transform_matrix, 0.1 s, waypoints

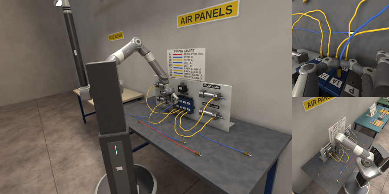R 159 -548 144, -36 -23 -91, 78 47 -42, 0, tips 0 -11 157, 30 108 169, 0 7 159, -30 107 171. Base. Camera -1201 -197 701, 95 -7 -31, -10 -99 -10
matrix: -0.521 0.775 -0.356 0.159 0.853 0.470 -0.225 -0.548 -0.007 -0.421 -0.907 0.144; gripper: 0.000; thumb: 0.000 -0.011 0.157; index: 0.030 0.108 0.169; middle: 0.000 0.007 0.159; ring: -0.030 0.107 0.171
base: 0.000 0.000 0.000

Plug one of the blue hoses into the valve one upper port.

matrix: -0.521 0.775 -0.357 0.163 0.854 0.472 -0.221 -0.554 -0.003 -0.420 -0.908 0.144; thumb: 0.000 0.004 0.146; index: 0.030 0.103 0.173; middle: 0.000 -0.017 0.140; ring: -0.030 0.108 0.170
base: 0.001 0.000 0.000
